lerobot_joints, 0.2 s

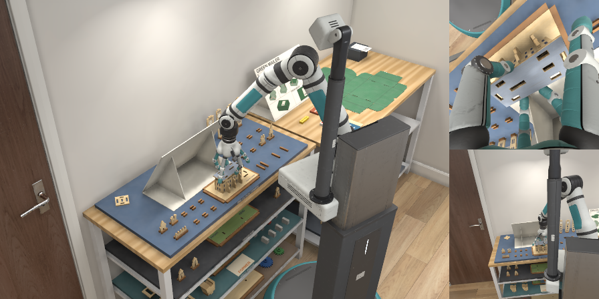R joints -39 22 119 1 38 21, 407 290 111, -1 1 -100, 95 30 0, 57, tips 0 -39 147, 100 -32 140, 20 28 146, -20 29 145, -94 -30 144. Torso joints 697. Base. Camera -1073 1237 1461, 69 -43 -58, -54 -84 -1
{"j1.pos": -39.5, "j2.pos": 22.1, "j3.pos": 119.5, "j4.pos": 1.0, "j5.pos": 38.4, "j6.pos": 21.3, "grip.pos": 36, "thumb_x.pos": 0.0, "thumb_y.pos": -39.2, "thumb_z.pos": 146.6, "index_x.pos": 99.6, "index_y.pos": -32.2, "index_z.pos": 140.2, "middle_x.pos": 20.3, "middle_y.pos": 28.4, "middle_z.pos": 145.9, "ring_x.pos": -20.4, "ring_y.pos": 28.8, "ring_z.pos": 145.4, "little_x.pos": -93.7, "little_y.pos": -30.2, "little_z.pos": 143.7, "t1.pos": 696.7, "forward.pos": 0.0, "left.pos": 0.0, "turn_left.pos": 0.0}

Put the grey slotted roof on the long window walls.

{"j1.pos": -39.0, "j2.pos": 23.2, "j3.pos": 119.3, "j4.pos": 2.2, "j5.pos": 37.8, "j6.pos": 20.3, "grip.pos": 27, "thumb_x.pos": 0.0, "thumb_y.pos": -15.3, "thumb_z.pos": 136.6, "index_x.pos": 99.6, "index_y.pos": -32.2, "index_z.pos": 140.5, "middle_x.pos": 19.3, "middle_y.pos": 9.7, "middle_z.pos": 139.1, "ring_x.pos": -21.4, "ring_y.pos": 11.8, "ring_z.pos": 140.4, "little_x.pos": -93.5, "little_y.pos": -30.1, "little_z.pos": 143.8, "t1.pos": 696.7, "forward.pos": 0.0, "left.pos": 0.0, "turn_left.pos": 0.0}
